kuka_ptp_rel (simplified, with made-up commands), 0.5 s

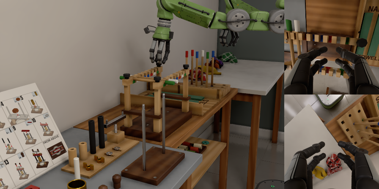R joints 21 -7 82 38 119 151 42, 503 -348 1037, 1 3 -100, 56 83 3, 33, tips 18 -25 146, 18 25 147, -18 24 146, -18 -25 147. L joints 22 21 60 31 131 128 -155, 605 420 1047, 12 11 -99, 6 -99 -11, 21, tips 18 18 147, 18 -19 147, -18 -19 147, -18 18 147. Torso joints 785. Base. Camera -85 1771 1301, 48 -84 -26, -87 -49 -2

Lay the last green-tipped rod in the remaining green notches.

R: PTP_REL {A1 -0.02, A2 0.14, A3 -0.13, A4 -0.05, A5 0.03, A6 -0.04, A7 0.05}
R: GRIP(32.9)
L: PTP_REL {A1 -13.13, A2 -26.76, A3 7.63, A4 29.24, A5 5.14, A6 -11.79, A7 17.42}
L: GRIP(21.6)
L: SET_thumb({thumb_x 0.0, thumb_y 1.7, thumb_z 0.0})
